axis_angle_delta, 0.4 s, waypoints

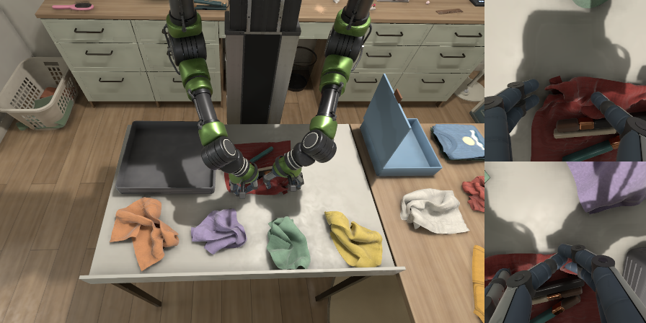R 347 -69 32, 0 0 -100, 1 -100 0, 0, tips 0 -5 145, 12 -1 146, -12 5 147. L 326 67 32, 0 0 -100, 0 -100 0, 70, tips 0 44 146, 12 -43 147, -12 -43 147. Base. Camera 780 -111 868, -55 4 -83, 3 100 3

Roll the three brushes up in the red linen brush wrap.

right position: 2.6 -0.1 0.4; rotation: -0.47 0.87 0.14 0.1; thumb: 0.0 1.7 -0.9; index: 0.0 -1.2 -0.6; middle: 0.0 -1.5 -0.7
left position: -1.0 -0.5 3.0; rotation: 0.43 0.72 -0.54 0.1; thumb: 0.0 0.0 0.0; index: 0.0 0.0 0.0; middle: 0.0 0.0 0.0
base: -0.1 0.0 0.0
